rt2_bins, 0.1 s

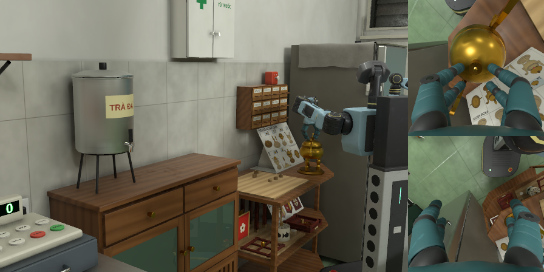R 218 -301 371, 0 0 -100, 0 100 0, 112, tips 19 -66 131, 19 66 131, -19 66 131, -19 -66 131. L 550 19 222, -4 -5 -100, 22 97 -6, 38, tips 18 27 131, 19 -27 131, -19 -27 131, -19 27 131. Base. Camera -1698 1624 676, 92 -36 -17, -37 -93 0

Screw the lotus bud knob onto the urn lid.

0 128 128 128 128 128 128 0 128 128 128 128 128 128 128 128 128 128 128 128 128 130 136 128 128 128 197 128 127 126 128 131 126 128 131 126 128 125 126 128 128 128
